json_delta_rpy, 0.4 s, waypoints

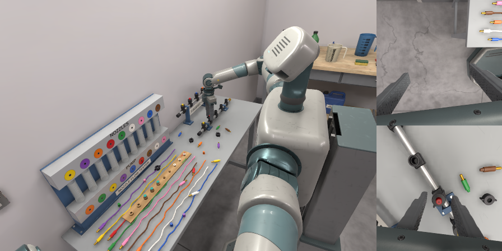R 510 -558 69, 0 0 -100, -67 74 0, 51. L 397 601 261, 0 0 -100, 0 -100 0, 128. Base. Camera 76 613 876, 38 -73 -57, -91 -40 -9

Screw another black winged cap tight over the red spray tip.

{"right": {"position": {"x": -0.2, "y": 0.0, "z": -0.2}, "rotation": {"roll": 0.0, "pitch": 0.0, "yaw": 61.0}}, "left": {"position": {"x": -0.2, "y": 0.0, "z": 0.1}, "rotation": {"roll": -0.1, "pitch": 0.0, "yaw": 0.0}}, "base": {"forward": -0.1, "left": -0.1, "turn_left": 0.0}}
